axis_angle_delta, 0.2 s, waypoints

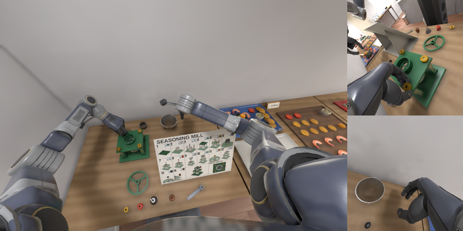R 524 -139 223, 0 0 -100, 93 -37 0, 32, tips 15 23 124, 24 70 125, 6 70 126, -10 40 66, -21 39 59. L 510 252 137, 0 0 -100, 48 88 0, 18, tips 15 -30 125, 24 -62 126, 6 -63 125, -10 -43 56, -22 -42 51. Base. Camera 109 -12 761, 61 -10 -79, -17 -99 0

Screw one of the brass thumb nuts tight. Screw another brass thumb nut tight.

right position: 0.0 -0.1 0.0; rotation: 0.44 0.90 0.02 0.1; gripper: 3.1; thumb: 0.0 0.0 0.0; index: 0.0 0.1 0.0; middle: 0.0 0.0 0.0; ring: 0.0 0.0 0.0; little: 0.0 0.0 0.0
left position: 0.0 0.0 0.1; rotation: 0.00 0.00 -1.00 9.5; gripper: 0.2; thumb: 0.0 -1.2 -0.4; index: -0.2 0.8 -0.3; middle: 0.0 0.5 -0.2; ring: 0.0 0.0 0.0; little: 0.0 0.0 0.0
base: 0.0 0.0 0.0
